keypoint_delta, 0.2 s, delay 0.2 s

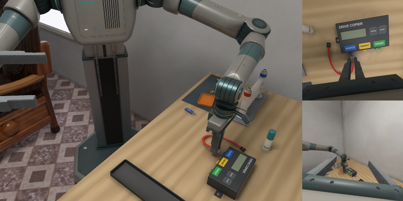R -234 267 443, 98 7 17, 16 15 -98, 128. L 240 693 652, 0 100 0, -62 0 -78, 13. Camera 728, 0 59 81, 100 0 0

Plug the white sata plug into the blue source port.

R500500500 L502500497511500509495500491
